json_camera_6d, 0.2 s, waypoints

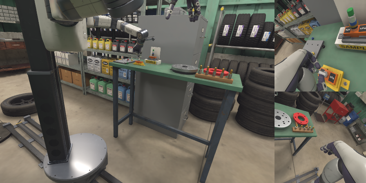R 186 -319 599, -5 93 37, 97 -4 23, 96, tips 15 -12 123, 21 106 124, 4 106 125, -13 107 122, -28 104 102. L 17 -300 1245, -5 92 38, 28 38 -88, 7, tips 17 -31 107, 18 -63 108, 6 -43 74, -10 -41 66, -21 -39 60. Base. Camera 1129, 5 -93 -38
{"right": {"position": [0.186, -0.319, 0.599], "rotation": [-0.222, -0.377, 0.899, 0.974, -0.036, 0.226], "gripper": 0.096, "thumb": [0.015, -0.012, 0.123], "index": [0.021, 0.106, 0.124], "middle": [0.004, 0.106, 0.125], "ring": [-0.013, 0.107, 0.122], "little": [-0.028, 0.104, 0.102]}, "left": {"position": [0.017, -0.300, 1.245], "rotation": [0.959, -0.063, 0.277, 0.280, 0.375, -0.884], "gripper": 0.007, "thumb": [0.017, -0.031, 0.107], "index": [0.018, -0.063, 0.108], "middle": [0.006, -0.043, 0.074], "ring": [-0.010, -0.041, 0.066], "little": [-0.021, -0.039, 0.060]}, "base": [0.000, 0.000, 0.000]}

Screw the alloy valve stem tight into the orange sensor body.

{"right": {"position": [0.186, -0.319, 0.598], "rotation": [-0.222, -0.378, 0.899, 0.974, -0.036, 0.225], "gripper": 0.096, "thumb": [0.015, -0.012, 0.123], "index": [0.021, 0.106, 0.124], "middle": [0.004, 0.106, 0.125], "ring": [-0.013, 0.107, 0.122], "little": [-0.028, 0.104, 0.102]}, "left": {"position": [0.017, -0.300, 1.244], "rotation": [0.835, -0.163, 0.526, 0.548, 0.346, -0.762], "gripper": 0.008, "thumb": [0.017, -0.031, 0.107], "index": [0.018, -0.063, 0.107], "middle": [0.006, -0.044, 0.074], "ring": [-0.010, -0.040, 0.065], "little": [-0.021, -0.039, 0.060]}, "base": [0.000, 0.000, 0.000]}
